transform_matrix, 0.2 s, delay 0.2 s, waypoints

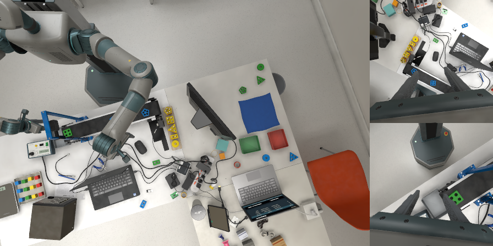R 500 -157 154, -14 6 -99, 39 92 0, 78. L 605 457 458, 1 0 -100, 84 -55 0, 84. Base. Camera 578 756 1462, -9 -1 -100, -3 100 -1
right matrix: -0.911 0.390 -0.136 0.500 0.386 0.921 0.055 -0.157 0.147 -0.002 -0.989 0.154; gripper: 0.078
left matrix: 0.549 0.836 0.005 0.605 0.836 -0.549 0.003 0.457 0.005 0.003 -1.000 0.458; gripper: 0.084
base: 0.000 0.000 0.000

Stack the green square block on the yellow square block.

right matrix: -0.613 0.782 -0.115 0.528 0.768 0.624 0.144 -0.107 0.185 0.000 -0.983 0.156
left matrix: 0.556 0.831 0.000 0.605 0.831 -0.556 0.001 0.457 0.000 0.000 -1.000 0.459
base: 0.000 -0.001 0.000
